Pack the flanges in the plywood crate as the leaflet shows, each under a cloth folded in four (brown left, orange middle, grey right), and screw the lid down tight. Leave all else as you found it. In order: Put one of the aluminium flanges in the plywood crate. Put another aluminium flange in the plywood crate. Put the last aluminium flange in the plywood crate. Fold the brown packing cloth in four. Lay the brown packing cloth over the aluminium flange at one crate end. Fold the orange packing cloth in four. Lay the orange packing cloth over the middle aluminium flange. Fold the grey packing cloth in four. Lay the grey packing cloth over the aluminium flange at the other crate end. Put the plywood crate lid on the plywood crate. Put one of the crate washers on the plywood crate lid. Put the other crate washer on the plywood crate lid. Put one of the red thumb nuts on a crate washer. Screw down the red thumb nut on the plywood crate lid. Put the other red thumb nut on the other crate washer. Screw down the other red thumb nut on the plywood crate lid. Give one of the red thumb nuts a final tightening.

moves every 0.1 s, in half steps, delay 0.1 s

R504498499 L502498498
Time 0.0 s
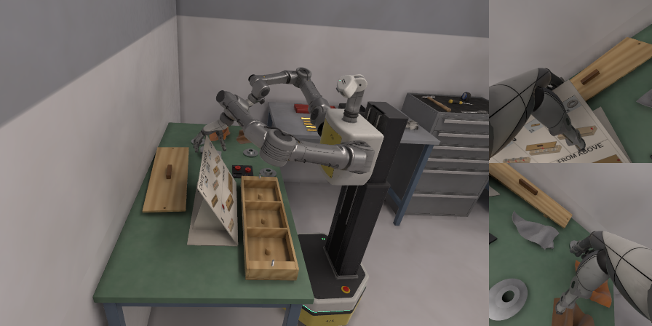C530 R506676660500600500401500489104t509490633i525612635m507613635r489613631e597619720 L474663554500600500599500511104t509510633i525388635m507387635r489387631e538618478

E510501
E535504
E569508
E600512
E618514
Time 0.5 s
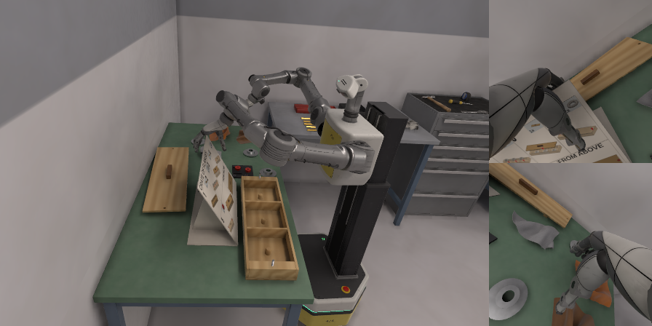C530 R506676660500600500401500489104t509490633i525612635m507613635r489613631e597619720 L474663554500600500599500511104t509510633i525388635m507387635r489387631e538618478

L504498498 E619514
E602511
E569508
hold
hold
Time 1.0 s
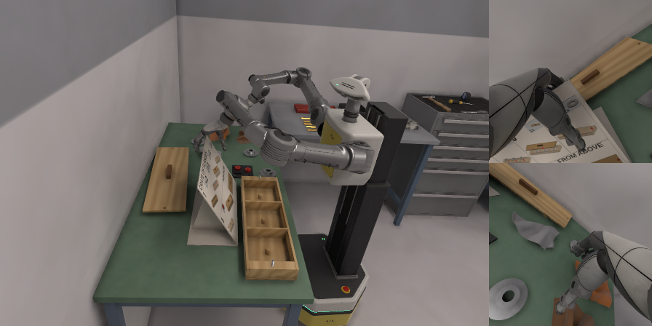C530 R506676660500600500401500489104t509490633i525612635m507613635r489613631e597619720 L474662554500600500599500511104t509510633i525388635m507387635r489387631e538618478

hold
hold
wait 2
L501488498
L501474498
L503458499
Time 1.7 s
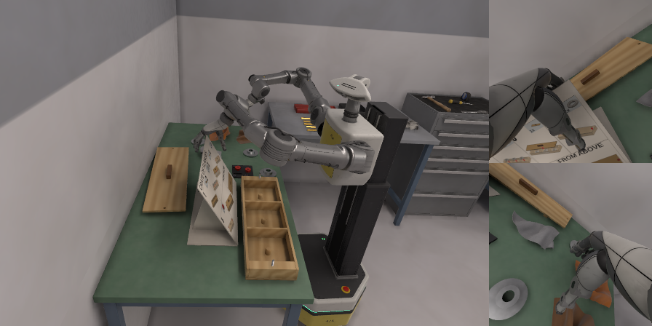C530 R506676660500600500401500489104t509490633i525612635m507613635r489613631e597619720 L474661554500600500599500511104t509510633i525388635m507387635r489387631e538617479

L504446498
L502434497
L502426497
L515432495
L529444492
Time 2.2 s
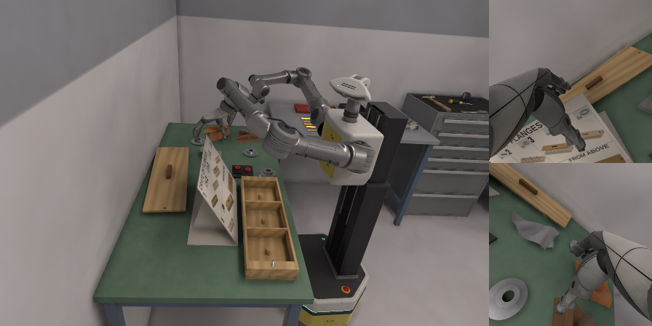C530 R506676660500600500401500489104t509490633i525612635m507613635r489613631e597619720 L474645554500600500599500511104t509510633i525388635m507387635r489387631e541608480

L550464484
L566482478
L575492474
L580496475
L576504473501502498500
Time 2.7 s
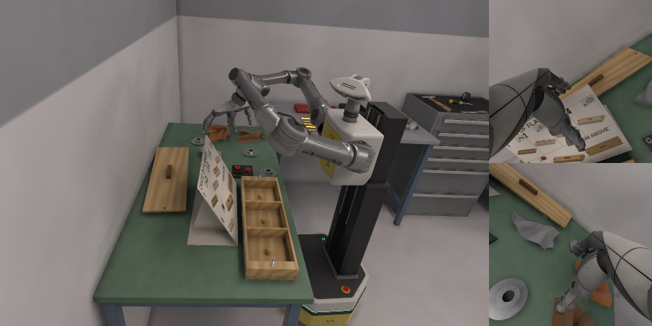C530 R506676660500600500401500489104t509490633i525612635m507613635r489613631e597619720 L489638550499600500599501511104t509510633i525388635m507387635r489387631e547604471

L569514470501504498500
L561528463499506497500
L554540459499508497500
L551546457499510497500
L551548457501512498500
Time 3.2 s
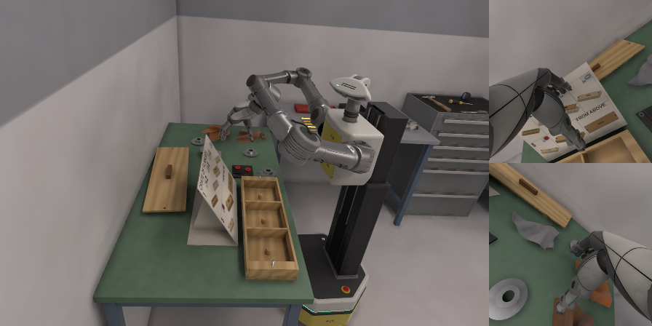C530 R506676660500600500401500489104t509490633i525612635m507613635r489613631e597619720 L505645541499600500600501506104t509510633i525388635m507387635r489387631e554608456

L552548455500512500500
L549548455498510499500
L543540461499508497500
L536532469501508498500
L528524475501506498500
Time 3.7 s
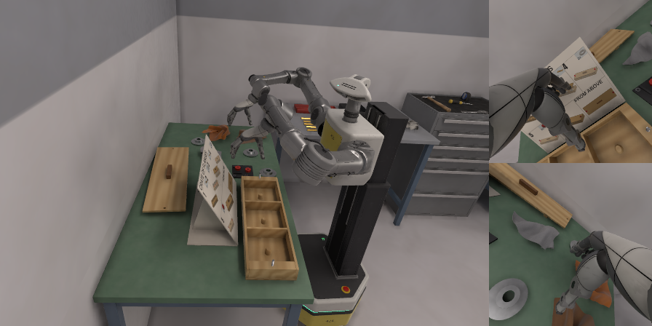C530 R506676660500600500401500489104t509490633i525612635m507613635r489613631e597619720 L518657530499600500600501496104t509510633i525388635m507387635r489387631e565614443

L519518481501504498500
L511508490
L505502496
hold
hold
hold
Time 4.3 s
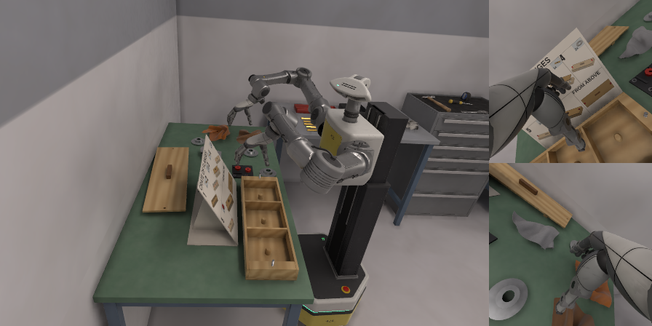C530 R506676660500600500401500489104t509490633i525612635m507613635r489613631e597619720 L521661527500600501600500493104t509510633i525388635m507387635r489387631e567616440

hold
L504496498
hold
L504498498
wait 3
B497494500
B493484500
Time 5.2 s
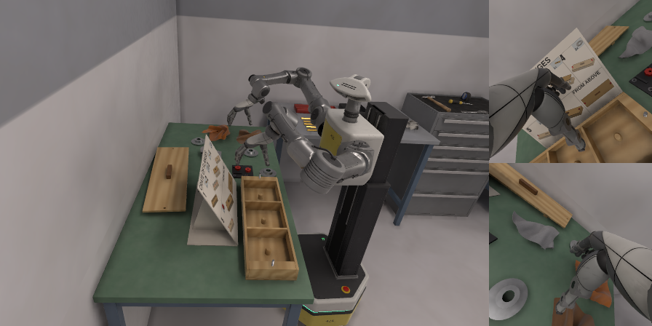C530 R506676660500600500401500489104t509490633i525612635m507613635r489613631e598619721 L521661527500600501600500493104t509510633i525388635m507387635r489387631e568616441

B488472500
L504496509497500501500 B484462500
L504496509 B480453500
B477447500
B476443500
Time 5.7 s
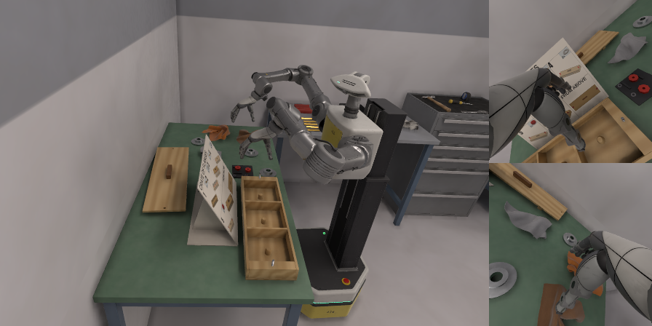C530 R512676680500600500401500489104t509490633i525612635m507613635r489613631e604619743 L527661546500600500600500493104t509510633i525388635m507387635r489387631e574615463

B475441500
B475441500
B476444500
B479450499
B482458499
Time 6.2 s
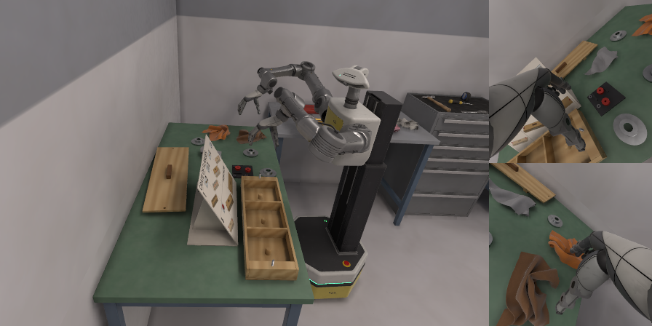C530 R522677712500600500401500489104t509490633i525612635m507613635r489613631e614619774 L537660579500600500600500493104t509510633i525388635m507387635r489387631e584615494

B486467500
B491478500
B496490500
hold
hold
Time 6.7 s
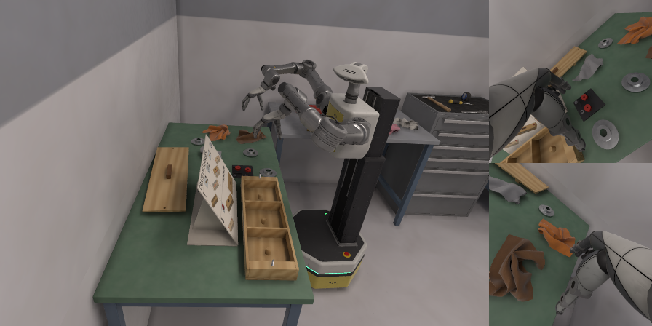C530 R526677726500600500401500489104t509490633i525612635m507613635r489613631e617620785 L541660592500600500600500493104t509510633i525388635m507387635r489387631e587616505

hold
hold
hold
hold
hold
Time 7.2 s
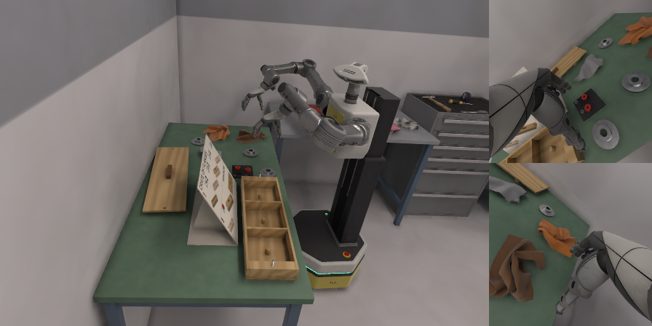C530 R526677725500600500401500489104t509490633i525612635m507613635r489613631e617619785 L541660592500600500600500493104t509510633i525388635m507387635r489387631e587615505

hold
hold
Lr499517501
Lr499546491
Li501500500r500566460
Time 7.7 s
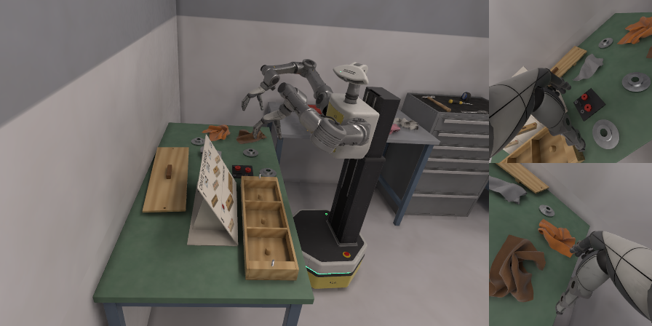C530 R526676725500600500401500489104t509490633i525612635m507613635r489613631e617619785 L541661591500600500600500493104t509510633i525388635m507387635r488397632e587615505

Lr501550443
Lr502521452
hold
hold
L504508498t500497501i500502501m500501500
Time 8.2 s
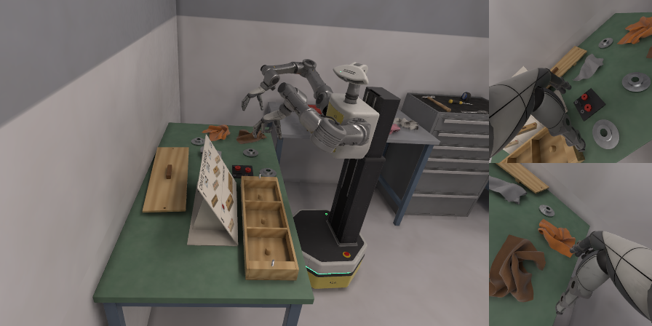C530 R526676725500600500401500489104t509490633i525612635m507613635r489613631e617619785 L541661591500600500600500493104t509510633i526388635m507387635r489457572e587615505

L506518499t501494501i500505501m500505500
L508530498t501491501i500508501m500508500
L511540497t502490500i500509499m500510500
L511550497t502491499m500510500
L513558499t501491500m500511500
